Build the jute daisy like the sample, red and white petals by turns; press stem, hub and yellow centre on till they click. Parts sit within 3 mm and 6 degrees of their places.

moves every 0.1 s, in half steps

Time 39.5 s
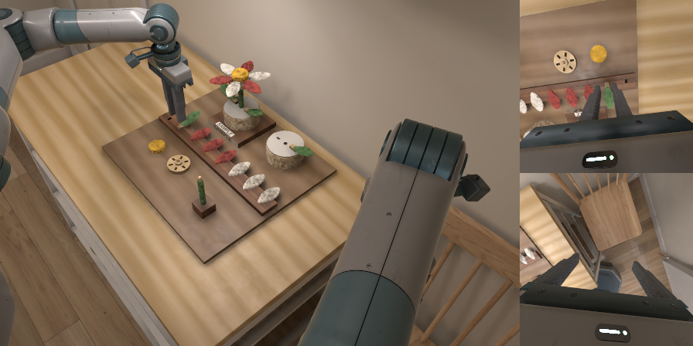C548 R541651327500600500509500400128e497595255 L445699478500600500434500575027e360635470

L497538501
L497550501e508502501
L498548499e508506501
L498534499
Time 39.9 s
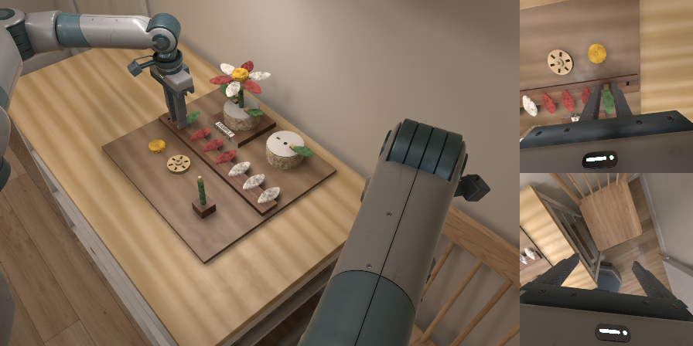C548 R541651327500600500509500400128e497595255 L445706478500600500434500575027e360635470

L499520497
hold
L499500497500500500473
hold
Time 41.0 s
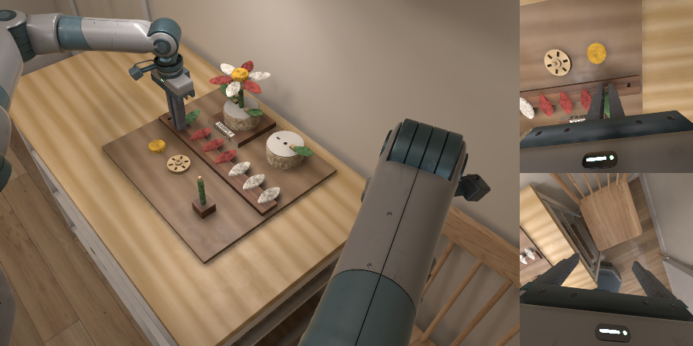C548 R541651327500600500509500400128e497595255 L445707478500600500434500575011e360635470

L502420496500496500500
L503402497500490500500
L511380494499482502500
L518360492499474502500
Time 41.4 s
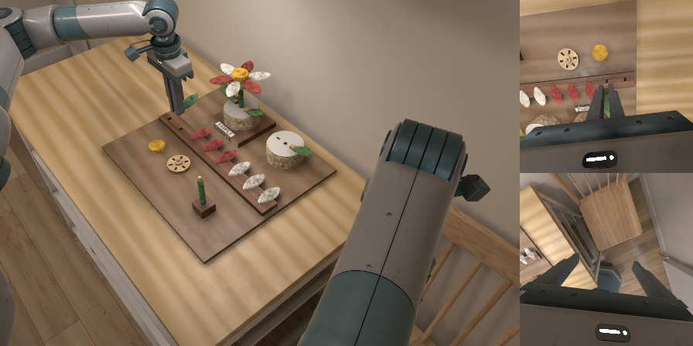C548 R541651327500600500509500400128e497595255 L446692478500600500431501572011e361634470

L531350489499468502500
L545348486499466502500
L562354482498466504500
L576362478498466504500
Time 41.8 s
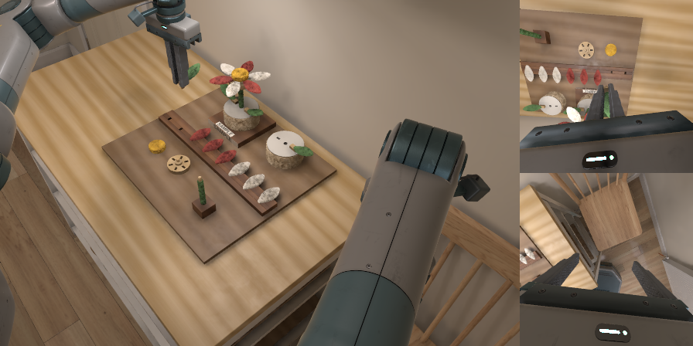C548 R541651327500600500509500400128e497595255 L452668476500600499419501558011e372629472

Re500502506 L589380474499468502500e620440504
L597398471499468502500e614430496
L608418469500468500500
L629430465500466500500
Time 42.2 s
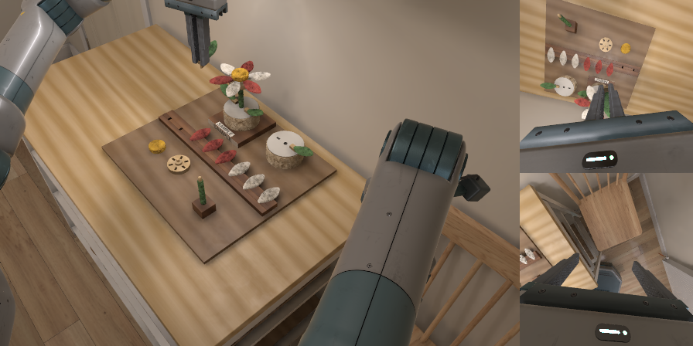C548 R541651327500600500509500400128e497595255 L468651472498600497410500543011e391619472

L639466462500466500500
L644502460498466499500
L637542462498464499500e613470469
L627576466499464497500e598490472
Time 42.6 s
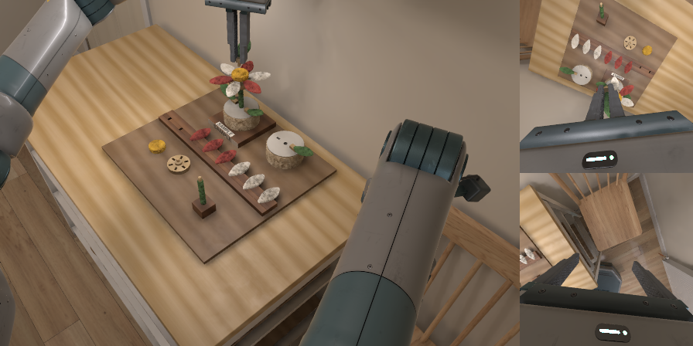C548 R541651327500600500509500400128e497595255 L491649466498600496403499524011e411610467

L607604471501464498500e582508475
L589624474499466497500e566526482
L567640480499466497500e550540488
L547650485499466497500
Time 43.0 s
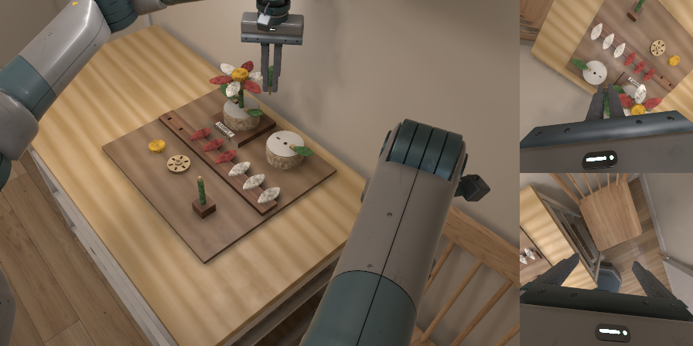C548 R541651327500600500509500400128e497594254 L507667462499600495400499505011e423612464

L531646489499466497500
L516630492499468497500
L509606495496466498500
L501582498496460498500
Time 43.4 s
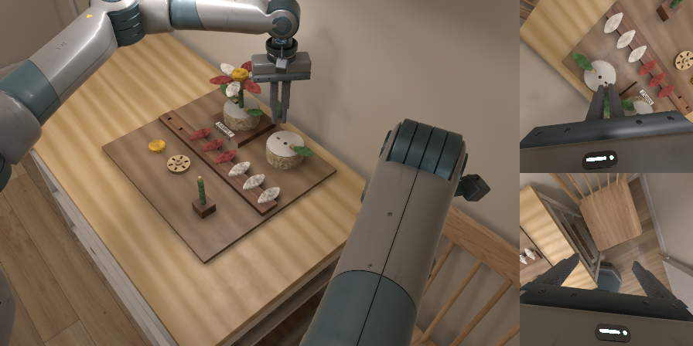C548 R541651327500600500509500400128e497594254 L512690461500600494401499486011e426620464

L498556499496452498500
L498534499499446497500
L499516497499440497500
L499504497500436500500
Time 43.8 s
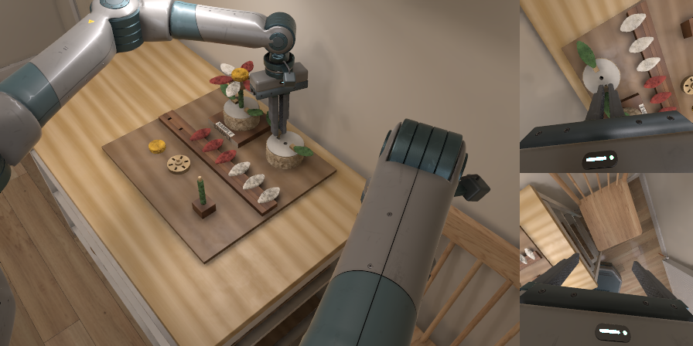C548 R541651327500600500509500400128e497594254 L512698461503600493409500458011e424623465

L499500497500442500500
L498498499500452500500
L496498498500468500500
L496496498500482500500
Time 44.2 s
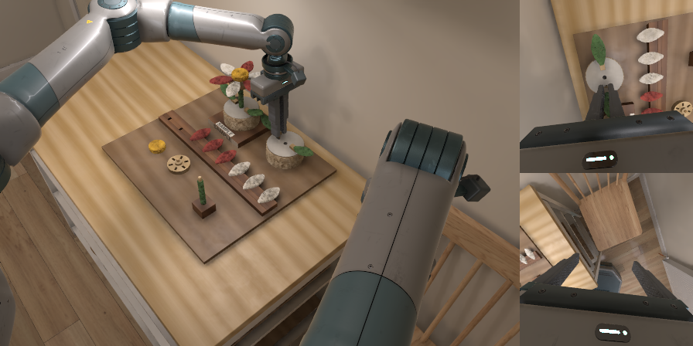C548 R541651327500600500509500400128e497594254 L512698461505600494425500434011e423624465

hold
hold
hold
L499498497
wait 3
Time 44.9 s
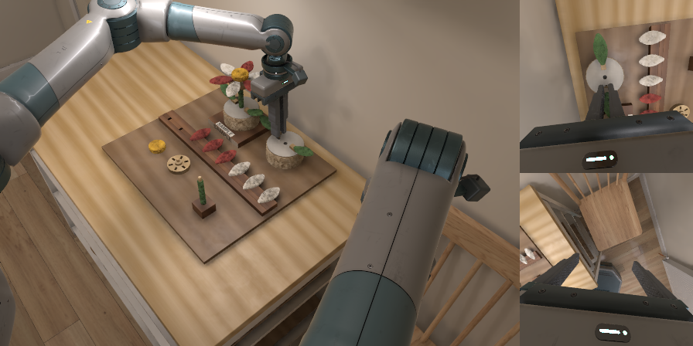C548 R541651327500600500509500400128e497595254 L512698461505600494427500431011e423624465

hold
L499498497505500504500e521490491
L500498496510500508500e531488487
L500500496512500512500
L500500496511500511500
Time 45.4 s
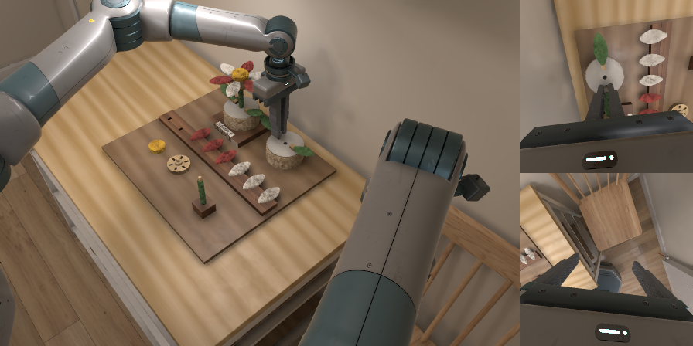C548 R541651327500600500509500400128e497594254 L512698461502600498427500431011e426622464

L499502497508500508500
L499502497507500505500
L499504497
L499506497505500504500
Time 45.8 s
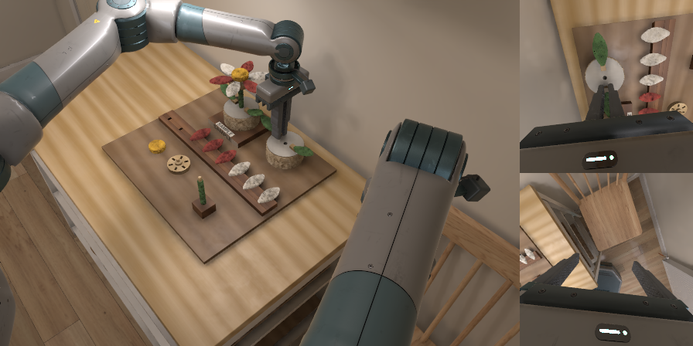C548 R541651327500600500509500400128e497594254 L512699460498600502427500431011e428622463

L499508497505500504500
L499508497507500505500
L499508497507500505500
L499508497507500505500
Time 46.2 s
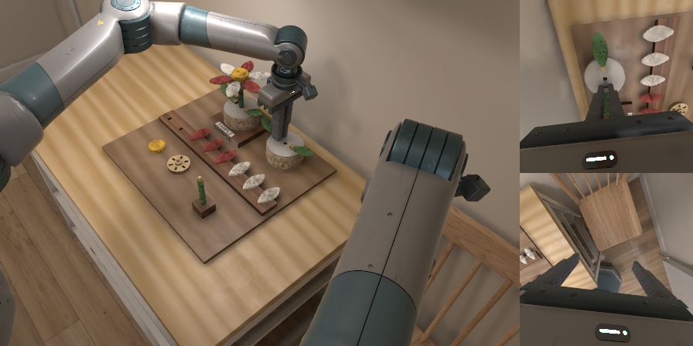C548 R541651327500600500509500400128e497594254 L512701460495600505427500431011e431622462

L499506497505500504500
hold
hold
hold
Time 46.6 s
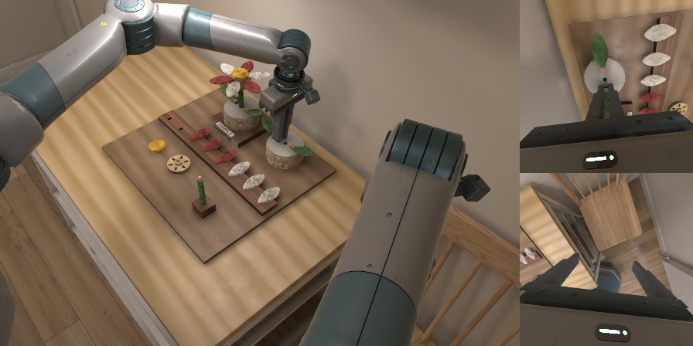C548 R541651327500600500509500400128e497594254 L512701460493599507427500431011e432622461

L498498499
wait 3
L499498497500500500511
hold
hold
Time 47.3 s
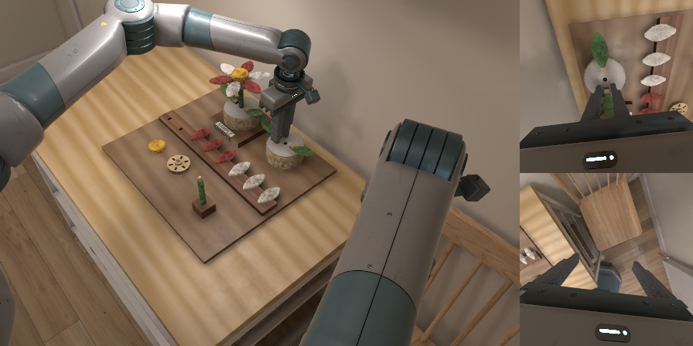C548 R541651327500600500509500400128e497594254 L513702460493600507428500431022e433622461

hold
L497492497
L496480498
L496464498
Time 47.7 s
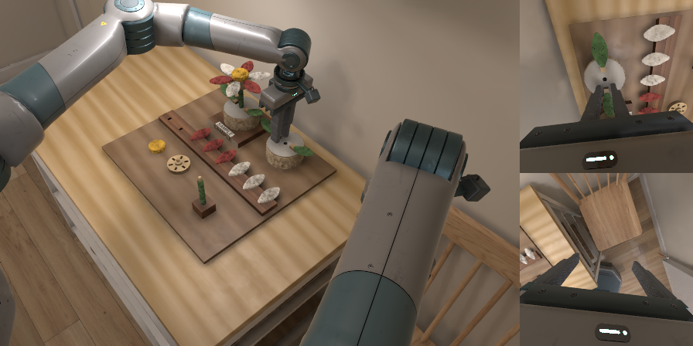C548 R541651327500600500509500400128e497594254 L512700460493600507427500431022e432622461

L498440499
L491424490
L475422472
L451428447499502497500
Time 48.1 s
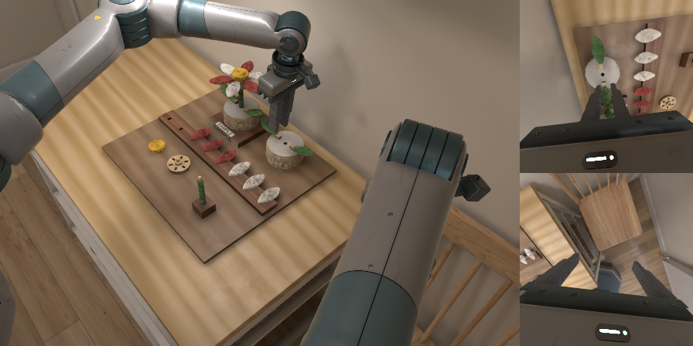C548 R541651327500600500509500400128e497594254 L511689458493600507428500431022e431619462

L427438420497502497500e448482522
L411448402495502496514e435488525
L401456390494502498500e436494523
L396462385494502498500e440498520
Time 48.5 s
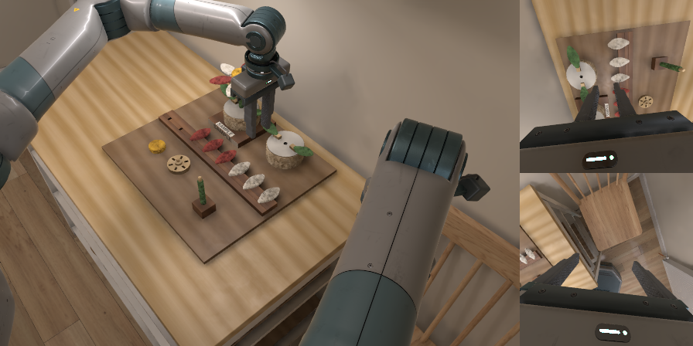C548 R541651327500600500509500400128e497594254 L497681443496600505427501432036e420616466

L393468382494504498500e446500516
L393474382494504498500
L391482381494502498500
L396492385492502499500
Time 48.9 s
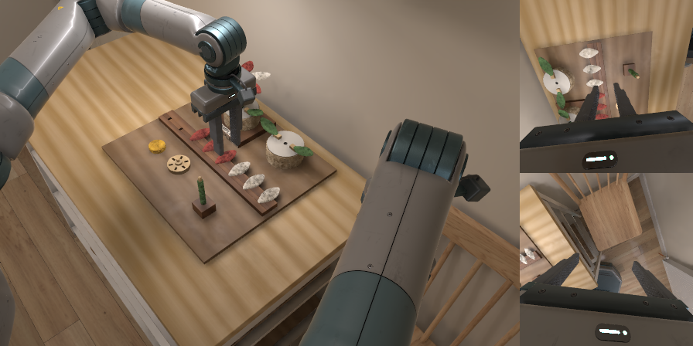C548 R541651327500600500509500400128e497595255 L480677425499600504426502433036e411617469

L406504398494502500500
L426514417494502500500
L450522443
L471522466496502500500
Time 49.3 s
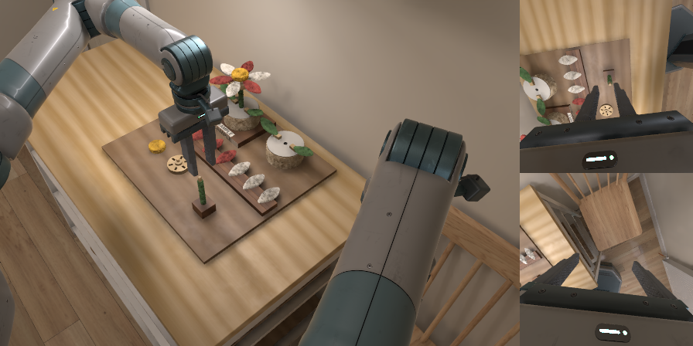C548 R541651327500600500509500400128e497595255 L469680412500600501425501434036e407618470

L485516483
hold
hold
hold
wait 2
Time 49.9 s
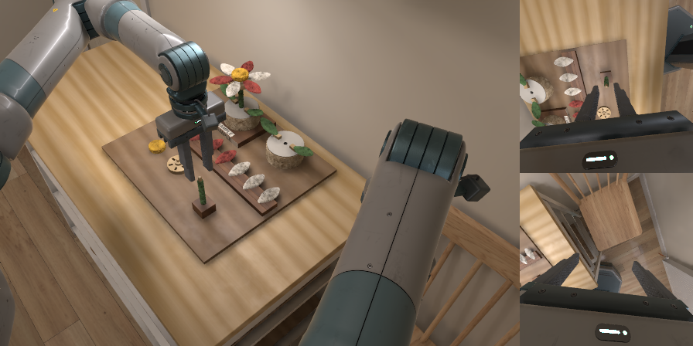C548 R541651327500600500509500400128e497595255 L468681411500600500424500435036e407619470

hold
L496516498
L496536498500498500500
L496556498
L496566498
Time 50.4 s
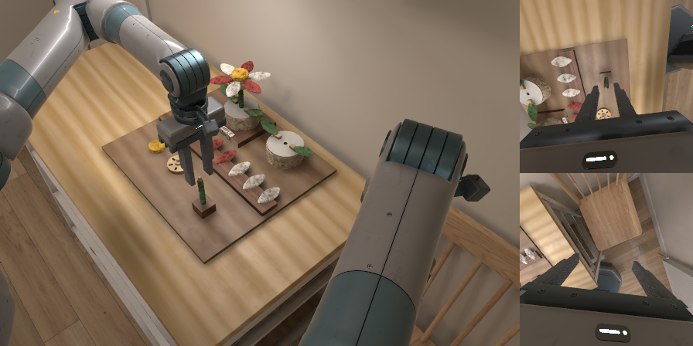C548 R541651327500600500509500400128e497595255 L467686411499600500425500434036e406620470

L498564499e502512501
L498554499
L499534497
L499518497
